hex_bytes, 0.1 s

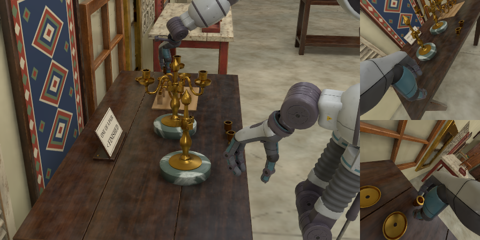R -62 700 2092, 1 100 1, -32 0 95, 49, tips 22 22 153, 30 92 155, 6 90 155. L 194 604 975, 1 100 0, 81 -1 -59, 50, tips 21 -23 153, 30 -93 154, 6 -93 154. Camera 741, 0 43 90, 100 -1 0

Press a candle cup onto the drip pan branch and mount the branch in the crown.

8007FF800800800800A8B80080D8008007ED8008007EB800800801800800800800946800800800800800800800800800
